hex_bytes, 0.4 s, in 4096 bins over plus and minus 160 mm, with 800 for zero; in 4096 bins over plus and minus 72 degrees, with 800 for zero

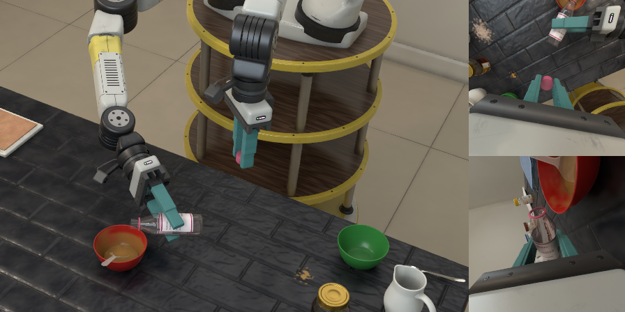R -52 1092 1124, 52 33 -79, -16 94 29, 44. L 76 936 1171, 0 100 0, -39 0 92, 26. Camera 1164, 4 62 78, 100 -6 0

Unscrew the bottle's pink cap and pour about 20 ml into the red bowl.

8047D17F482A7E6849B03800800800800800800FEF
